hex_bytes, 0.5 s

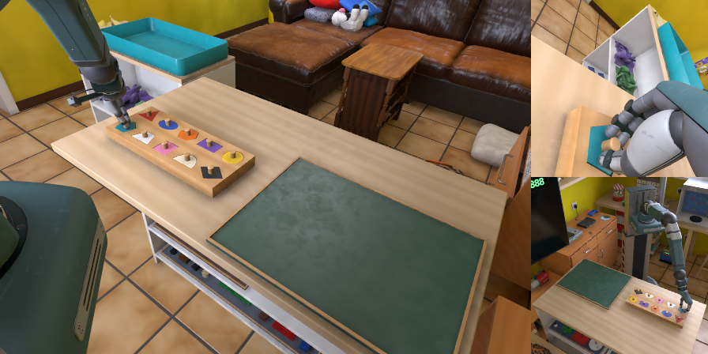R -374 509 828, 17 98 8, -41 0 91, 14, tips 15 31 125, 24 61 125, 7 60 126. Base. Camera 559, 3 64 77, 100 -5 0

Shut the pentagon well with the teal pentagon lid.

7ED7FF781800800800BAD7FF7FC8007FC84C8028008247FF800800800
